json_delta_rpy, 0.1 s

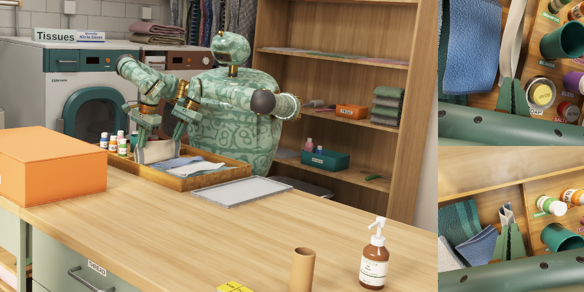R 553 -163 92, -6 -18 -98, -33 -92 19, 3. L 384 -109 93, 27 -27 -92, -33 -93 18, 2. Base. Camera 2243 780 545, -91 -35 -22, -37 92 8

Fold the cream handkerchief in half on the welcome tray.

{"right": {"position": {"x": 1.3, "y": 4.5, "z": -3.5}, "rotation": {"roll": -1.6, "pitch": 0.3, "yaw": 0.0}, "grip": 0.03}, "left": {"position": {"x": 1.5, "y": 4.4, "z": -3.5}, "rotation": {"roll": -1.6, "pitch": 0.5, "yaw": 0.0}, "grip": 0.03}}
